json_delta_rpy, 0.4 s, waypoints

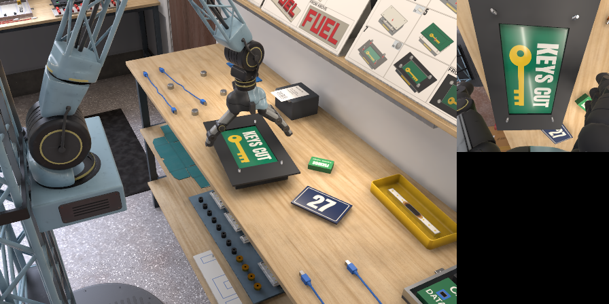R 581 81 80, 5 0 -100, 99 -10 5, 152, tips 0 -119 156, 30 119 160, 0 118 160, -30 119 160. Camera 98 -1019 869, 29 77 -57, 93 -37 -2

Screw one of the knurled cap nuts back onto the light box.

{"arm": {"position": {"x": 0.4, "y": 0.2, "z": 39.6}, "rotation": {"roll": 0.2, "pitch": 0.1, "yaw": 0.4}, "grip": 0.99, "thumb": {"thumb_x": 0.0, "thumb_y": -0.3, "thumb_z": -0.3}, "index": {"index_x": 0.0, "index_y": -0.1, "index_z": 0.1}, "middle": {"middle_x": 0.0, "middle_y": -0.3, "middle_z": 0.5}, "ring": {"ring_x": 0.0, "ring_y": -0.1, "ring_z": 0.1}}}
